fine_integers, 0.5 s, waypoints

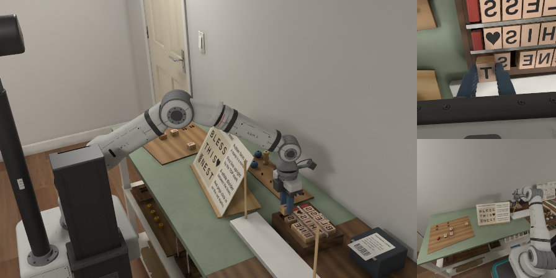R -206 -626 85, 0 0 -100, -100 4 0, 27. Base. Camera -1207 73 978, 82 -35 -46, -42 -91 -5
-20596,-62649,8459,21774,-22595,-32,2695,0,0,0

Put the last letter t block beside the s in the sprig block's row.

-20366,-62708,7246,21821,-22647,-190,0,-2,0,0
